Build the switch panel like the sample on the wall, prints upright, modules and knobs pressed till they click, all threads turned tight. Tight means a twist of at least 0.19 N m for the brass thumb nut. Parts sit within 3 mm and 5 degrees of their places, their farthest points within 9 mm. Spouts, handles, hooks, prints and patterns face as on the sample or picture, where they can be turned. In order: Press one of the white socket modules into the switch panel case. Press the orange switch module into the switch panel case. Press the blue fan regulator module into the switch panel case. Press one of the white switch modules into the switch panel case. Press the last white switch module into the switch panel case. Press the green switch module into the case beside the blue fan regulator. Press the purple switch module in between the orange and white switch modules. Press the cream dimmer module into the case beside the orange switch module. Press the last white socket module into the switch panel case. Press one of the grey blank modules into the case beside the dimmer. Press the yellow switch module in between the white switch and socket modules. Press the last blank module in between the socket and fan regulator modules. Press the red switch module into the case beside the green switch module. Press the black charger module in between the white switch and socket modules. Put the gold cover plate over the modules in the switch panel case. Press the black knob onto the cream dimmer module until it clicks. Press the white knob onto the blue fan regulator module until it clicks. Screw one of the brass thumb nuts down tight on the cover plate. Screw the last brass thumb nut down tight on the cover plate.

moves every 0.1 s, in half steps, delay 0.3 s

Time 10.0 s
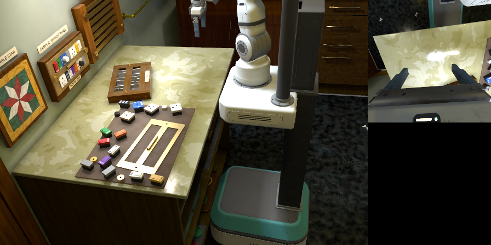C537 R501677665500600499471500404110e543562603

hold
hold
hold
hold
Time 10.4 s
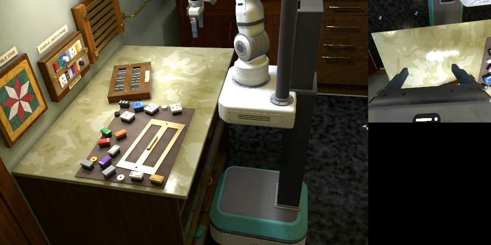C537 R499677665500600499473500404110e541562603

hold
hold
hold
hold
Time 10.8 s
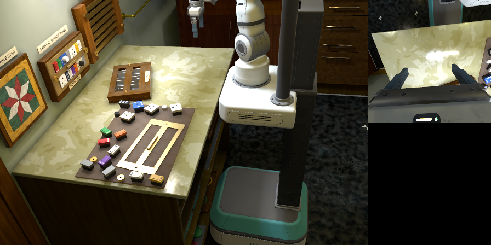C537 R499677665500600499473499404110e541562603

R498500492500504500460 B500500500
R493500479500508500460
R481500451502518499460
R471500424500528500462
R462500395500538500500
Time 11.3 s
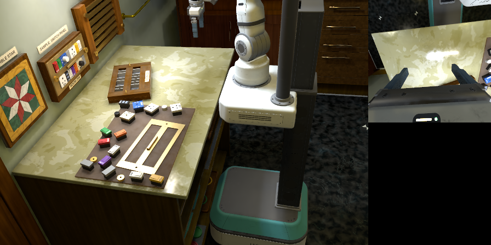C537 R499677664500600499472499404109e541562603

R453504377501544502500
R450520367501548502500
R448538364498550501500
R447558365497552502500
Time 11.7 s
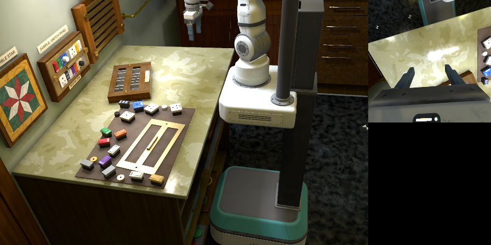C537 R494677650501600500455500411073e544561596

R446572363497552502500
R447582362498552501500
R447584362498550501500
R451584369498548501500
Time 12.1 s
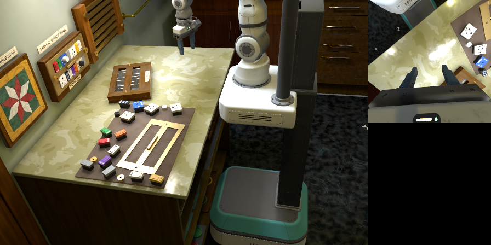C537 R484684622500600501426501432062e543560591

R455582380498544504500
R465578405498534504500
R474568434498524501500
R485548465498514501500
